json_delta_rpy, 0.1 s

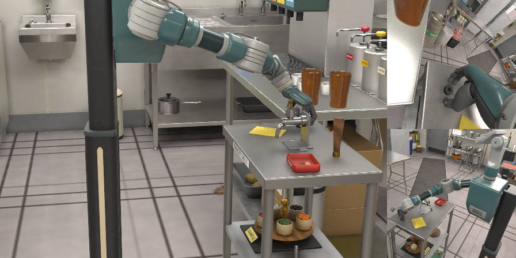R 587 198 17, 0 0 -100, 94 -34 0, 43, tips 15 18 124, 24 76 126, 6 76 125, -10 40 66, -21 39 60. Base. Camera 115 -1923 652, 4 95 -30, 100 -4 1

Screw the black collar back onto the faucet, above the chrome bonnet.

{}
